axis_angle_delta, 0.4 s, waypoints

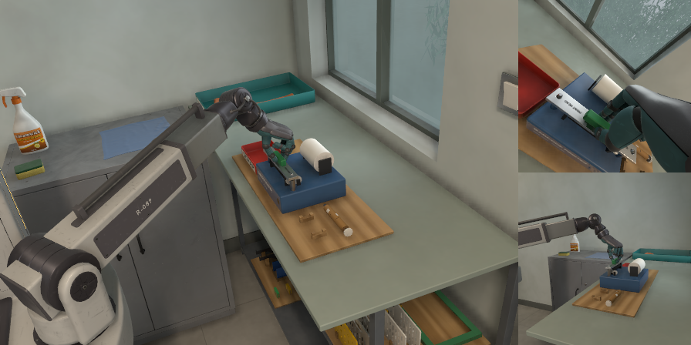R 650 340 130, -1 0 -100, 100 -2 -1, 10, tips 15 34 122, 23 59 122, 7 59 122, -8 29 65, -17 31 57. Camera 218 -816 787, 26 83 -49, 93 -36 -11

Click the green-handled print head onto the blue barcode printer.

position: -0.1 0.0 -1.0; rotation: 0.31 0.23 0.92 0.1; gripper: 0.0; thumb: 1.1 5.3 -4.3; index: -0.5 -3.2 -1.6; middle: -0.3 -3.0 -2.1; ring: 0.0 0.0 -0.2; little: 0.0 0.0 0.2
